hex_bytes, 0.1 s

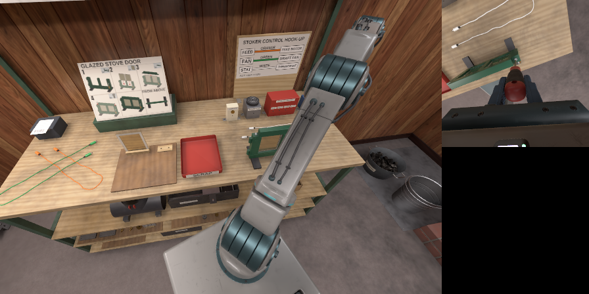R 444 417 627, 0 100 -1, 99 0 -13, 31. Base. Head -28 50. Camera 776, 0 77 64, 100 0 0

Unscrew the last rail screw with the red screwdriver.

7F780183B80F7F286BCEF800800800800800
